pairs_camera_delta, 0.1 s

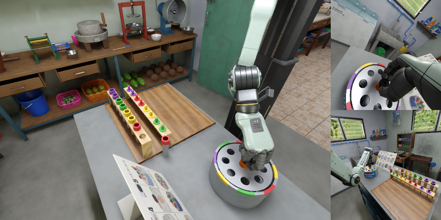R 281 157 558, 1 75 66, 16 65 -74, 27, tips 19 32 148, 31 77 149, 8 79 149, -13 49 73. Camera 648, 0 -76 -65

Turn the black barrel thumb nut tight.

position x=+0 y=+0 z=+0 rotation rx=+0.1 ry=+13.7 rz=+12.4 grip=-15 thumb thumb_x=+3 thumb_y=+22 thumb_z=-6 index index_x=-2 index_y=-11 index_z=-3 middle middle_x=+0 middle_y=-11 middle_z=-4 ring ring_x=+0 ring_y=+1 ring_z=-2
